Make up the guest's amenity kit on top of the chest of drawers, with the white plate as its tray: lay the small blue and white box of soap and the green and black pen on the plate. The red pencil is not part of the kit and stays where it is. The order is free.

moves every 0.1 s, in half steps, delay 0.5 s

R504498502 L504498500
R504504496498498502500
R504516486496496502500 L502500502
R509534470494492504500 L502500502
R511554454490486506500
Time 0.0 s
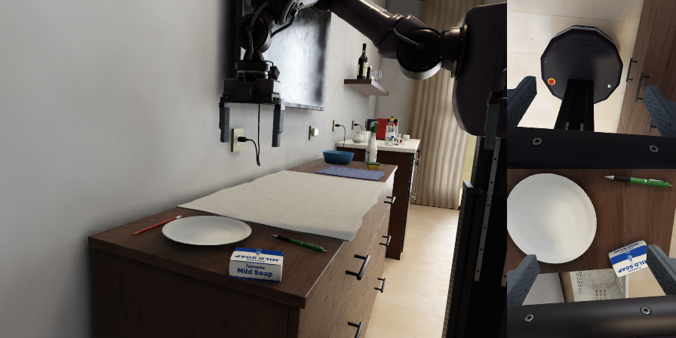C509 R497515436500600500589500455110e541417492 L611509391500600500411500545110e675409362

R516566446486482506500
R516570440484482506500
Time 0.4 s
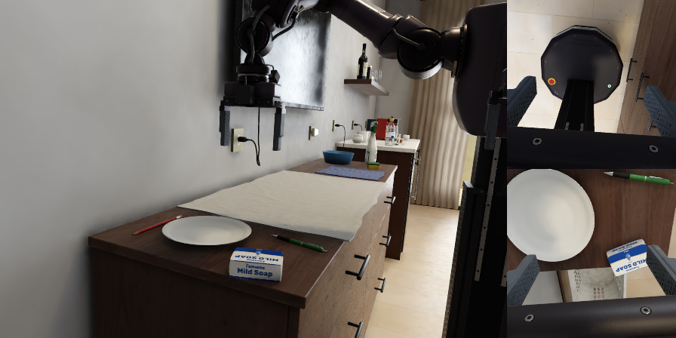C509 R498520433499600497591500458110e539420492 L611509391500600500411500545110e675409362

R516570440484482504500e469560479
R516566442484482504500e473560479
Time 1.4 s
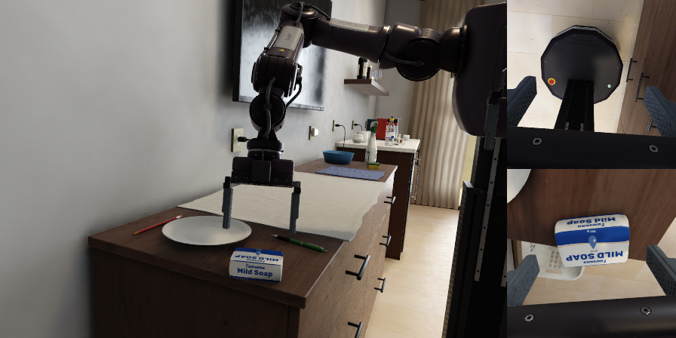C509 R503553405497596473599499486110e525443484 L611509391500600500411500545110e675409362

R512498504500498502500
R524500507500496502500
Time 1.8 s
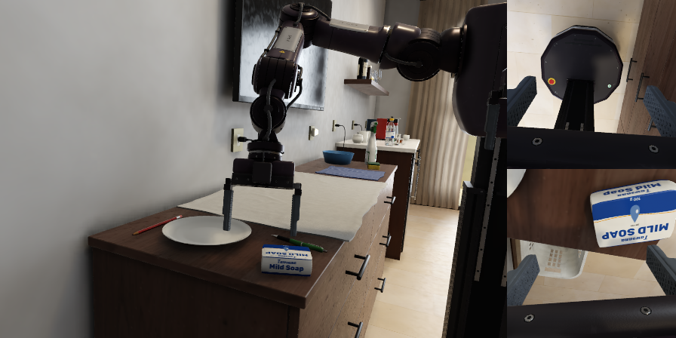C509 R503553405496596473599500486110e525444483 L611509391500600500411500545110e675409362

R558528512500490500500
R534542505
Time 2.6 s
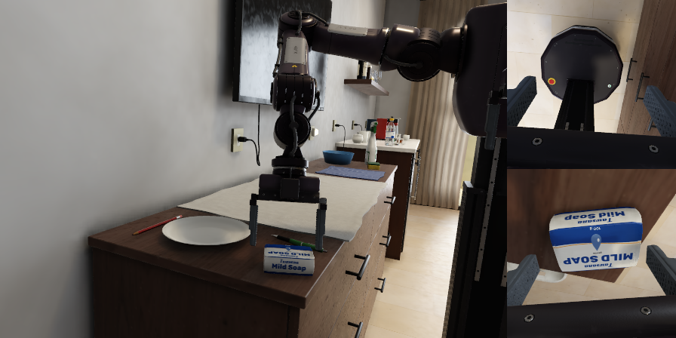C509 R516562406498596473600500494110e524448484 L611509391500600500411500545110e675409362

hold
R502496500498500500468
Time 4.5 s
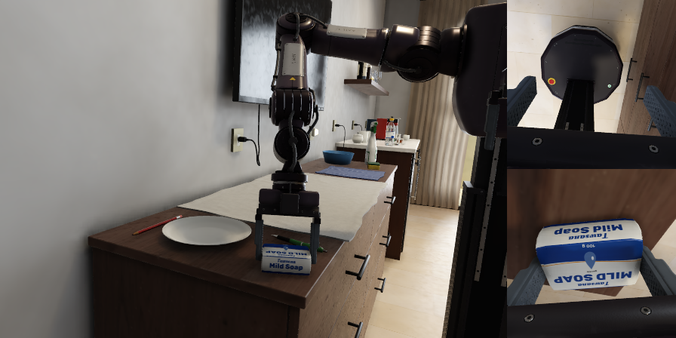C509 R516566406498596472600500494089e523449482 L611509391500600500411500545110e675409362

R471442525e518436505
R447464544502504500500e518456513
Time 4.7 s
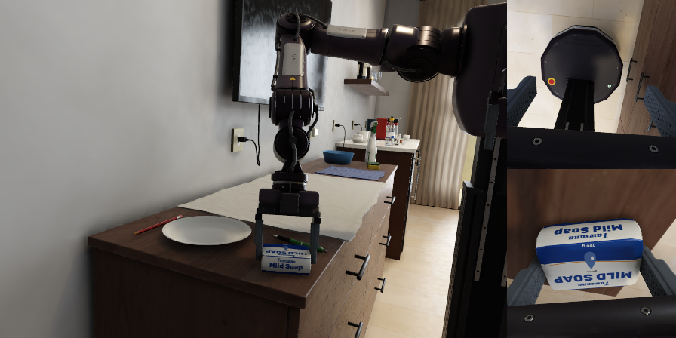C509 R516566406498596472600500494089e524450483 L611509391500600500411500545110e675409362

R426484556e514472512
R420496562500504500500e510482510
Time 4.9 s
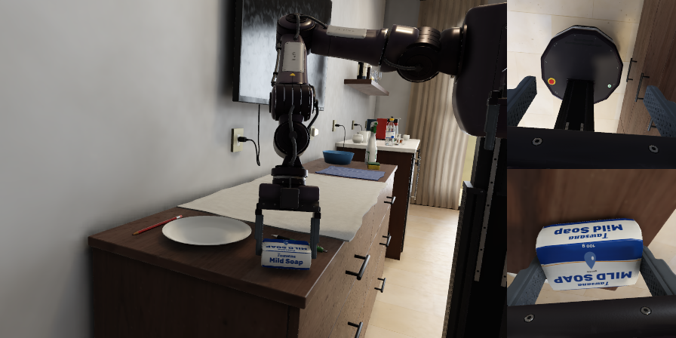C509 R516561406499596472600500494089e525446485 L611509391500600500411500545110e675409362

R418500562500506502500e504494506
R420502562500506502500e500502504
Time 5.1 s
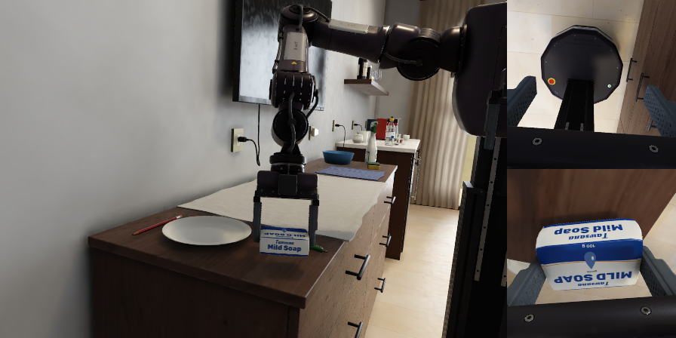C509 R514555408498596472600500494089e527438485 L611509391500600500411500545110e675409362

R422504560
R426508558500504502500
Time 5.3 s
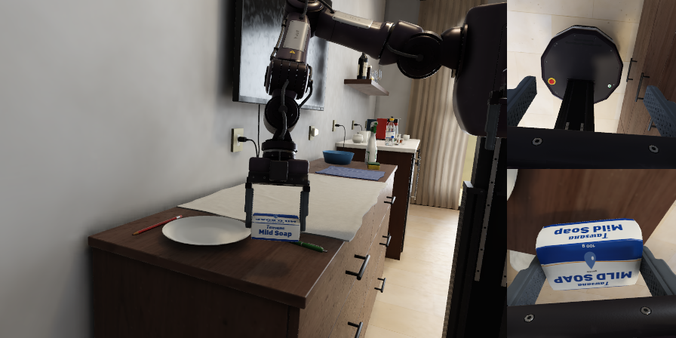C509 R507552413498596473600500492089e529435487 L611509391500600500411500545110e675410362

R436512552
R455512537500504500500
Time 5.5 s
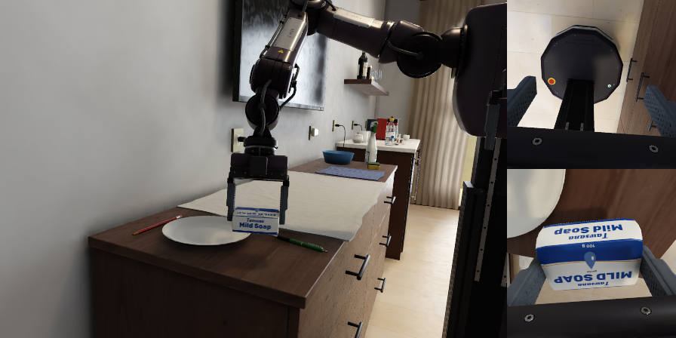C509 R497552421498596473600500490089e530433488 L611509391500600500411500545110e675409362

R473508521
hold
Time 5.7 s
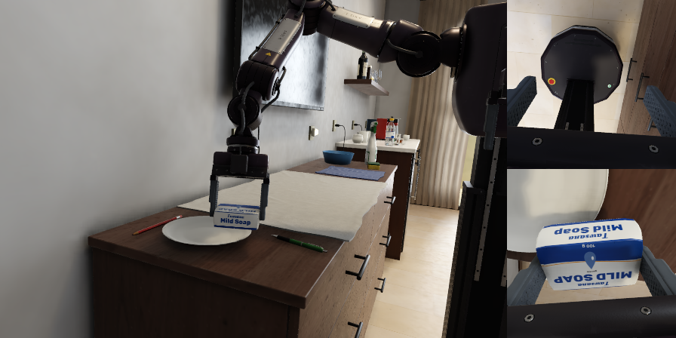C509 R488552427497596473599500489089e529434488 L611509391500600500411500545110e675409362

R502496504
hold
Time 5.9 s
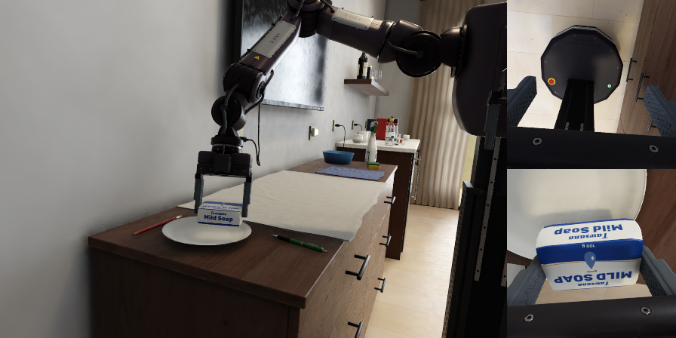C509 R480554434496596473599500487089e529436489 L611509391500600500411500545110e675409362

hold
hold
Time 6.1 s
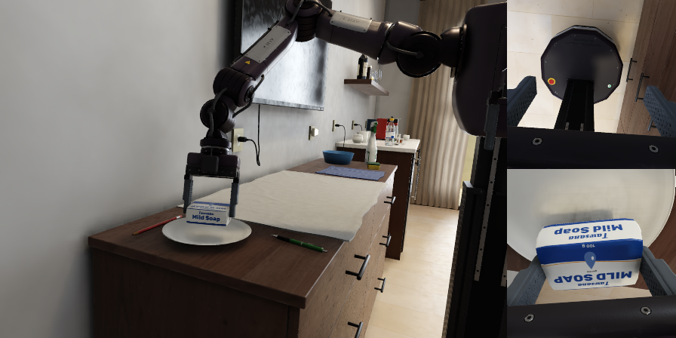C509 R475556437496596472599500486089e528438489 L611509391500600500411500545110e675409362

R502512500
R504524500
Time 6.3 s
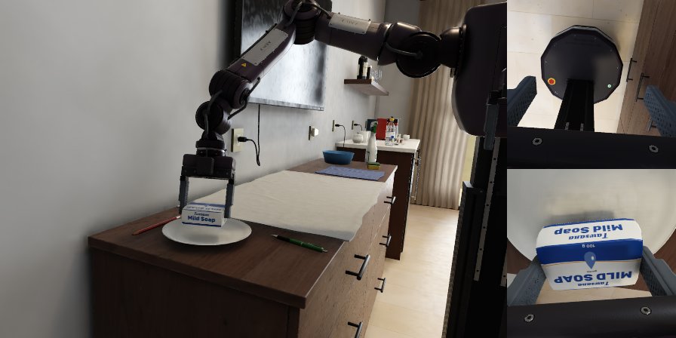C509 R475556438496596473599500486089e528439489 L611509391500600500411500545110e675409362

R504530502
R502528502e492530498
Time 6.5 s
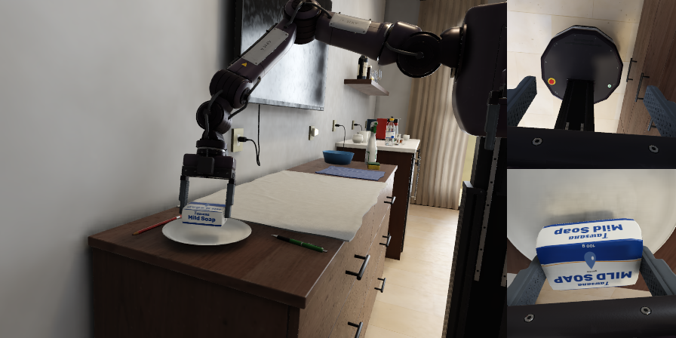C509 R475556438496596473599500486089e528438489 L611509391500600500411500545110e675409362

R502520502e494524498
R504512500500500500515e496516498
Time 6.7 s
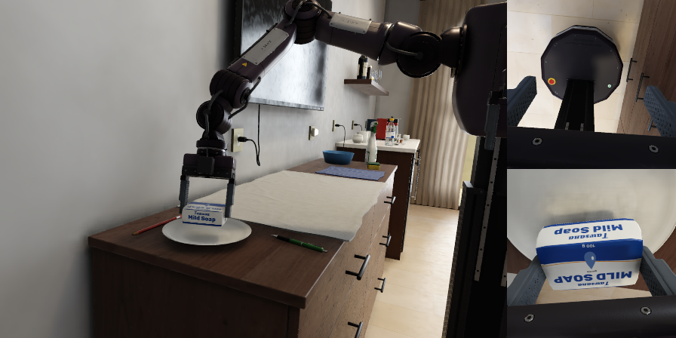C509 R475556438496596473599500486089e528438489 L611509391500600500411500545110e675409362

R504504500e496512496
Re498510500
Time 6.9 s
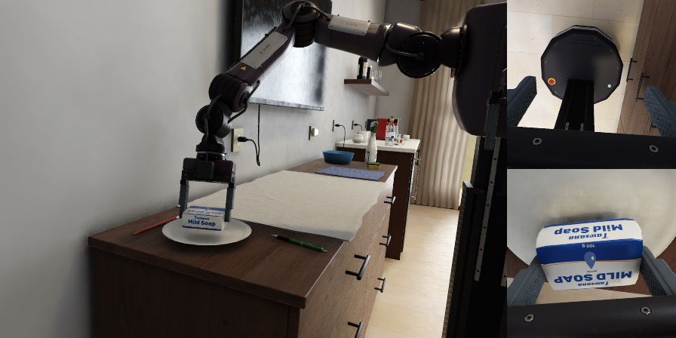C509 R475560437496596473599500486089e527443489 L611509391500600500411500545110e675409362

R504496502
hold
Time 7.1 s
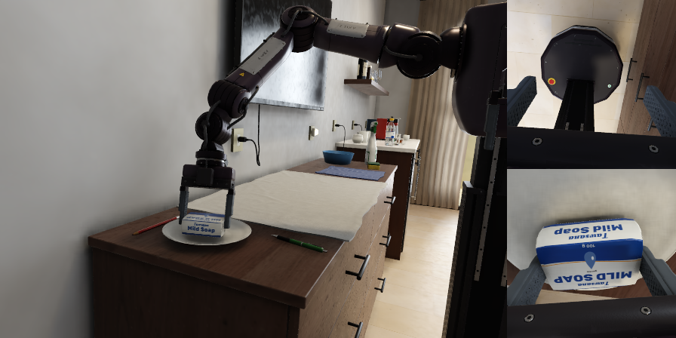C509 R475563438496596473599500486089e526445489 L611509391500600500411500545110e675409362

hold
hold
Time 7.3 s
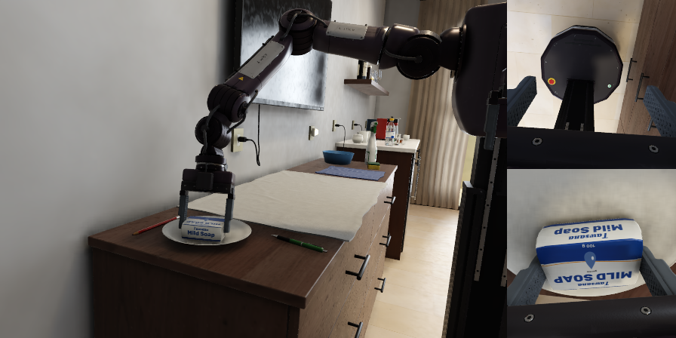C509 R475565437496596473599500486089e526446489 L611509391500600500411500545110e675409362

hold
hold
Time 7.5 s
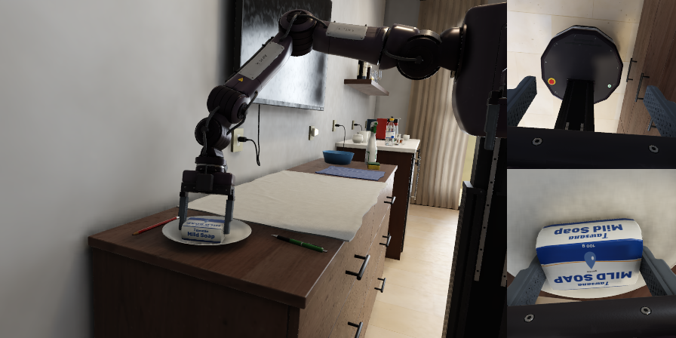C509 R475565437496596473599500486090e526446489 L611509391500600500411500545110e675409362

hold
R506496500
